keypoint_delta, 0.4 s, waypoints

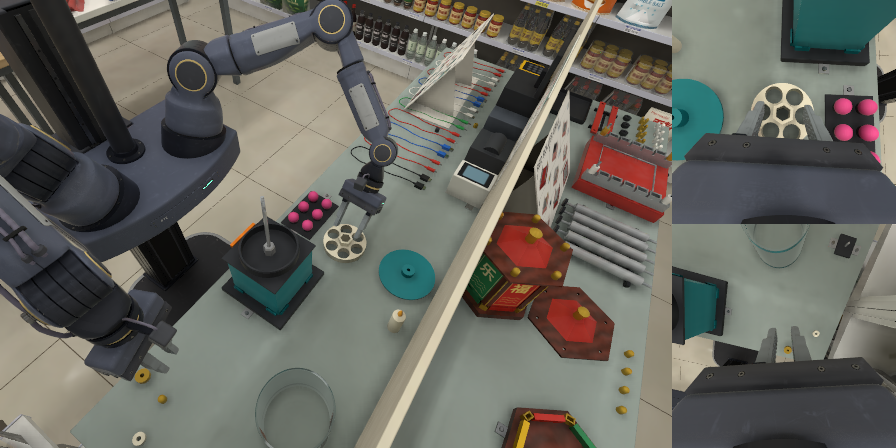R -235 612 179, 20 98 -5, -23 -1 -97, 20. L 84 786 581, -33 82 -46, -81 0 58, 56. Base. Camera 865, 5 80 60, 100 -7 0

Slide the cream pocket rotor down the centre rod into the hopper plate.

R500500500 L501543500498500502497500500
